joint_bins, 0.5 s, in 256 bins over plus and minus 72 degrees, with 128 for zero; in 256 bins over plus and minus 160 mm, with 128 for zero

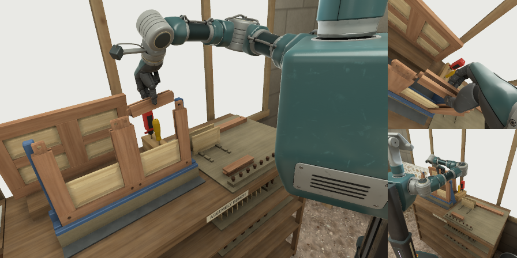R joints 102 41 -87 113 65 -104 88, 530 -125 360, -5 -11 -99, 92 -40 0, 19, tips 15 29 124, 23 63 125, 6 63 125, -11 43 56, -22 41 51. Torso joints 761. Base. Camera 69 388 567, 47 -77 -43, -87 -49 -8

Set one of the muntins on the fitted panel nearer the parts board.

126 128 127 129 126 129 130 11 128 128 128 128 128 128 128 128 128 128 128 128 128 128 128 128 128 128 128
